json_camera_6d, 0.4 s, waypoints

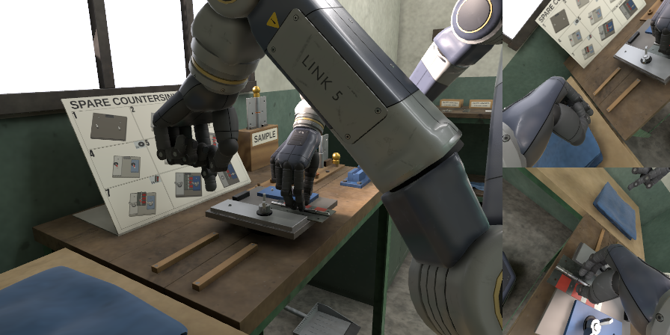R 96 65 678, 4 97 25, -58 23 -78, 15, tips 15 31 125, 23 60 125, 6 60 126, -10 41 65, -22 39 60. L -52 18 436, 4 97 25, 64 17 -75, 0, tips 21 -44 80, 17 -47 124, 6 -43 74, -10 -40 67, -22 -39 60. Base. Camera 296, -4 -97 -25
{"right": {"position": [0.096, 0.065, 0.678], "rotation": [0.814, 0.119, -0.568, -0.579, 0.226, -0.783], "gripper": 0.015, "thumb": [0.015, 0.031, 0.125], "index": [0.023, 0.060, 0.125], "middle": [0.006, 0.060, 0.126], "ring": [-0.010, 0.041, 0.065], "little": [-0.022, 0.039, 0.060]}, "left": {"position": [-0.052, 0.018, 0.436], "rotation": [0.765, -0.192, 0.614, 0.643, 0.170, -0.747], "gripper": 0.000, "thumb": [0.021, -0.044, 0.080], "index": [0.017, -0.047, 0.124], "middle": [0.006, -0.043, 0.074], "ring": [-0.010, -0.040, 0.067], "little": [-0.022, -0.039, 0.060]}, "base": [0.000, 0.000, 0.000]}

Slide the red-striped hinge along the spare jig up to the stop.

{"right": {"position": [0.146, 0.057, 0.648], "rotation": [0.810, 0.035, -0.585, -0.557, 0.358, -0.749], "gripper": 0.013, "thumb": [0.016, 0.033, 0.125], "index": [0.024, 0.060, 0.125], "middle": [0.007, 0.061, 0.125], "ring": [-0.010, 0.041, 0.066], "little": [-0.021, 0.039, 0.060]}, "left": {"position": [-0.051, 0.018, 0.436], "rotation": [0.765, -0.192, 0.614, 0.643, 0.171, -0.747], "gripper": 0.000, "thumb": [0.021, -0.044, 0.080], "index": [0.017, -0.048, 0.125], "middle": [0.006, -0.043, 0.074], "ring": [-0.010, -0.040, 0.067], "little": [-0.022, -0.039, 0.060]}, "base": [0.000, 0.000, 0.000]}
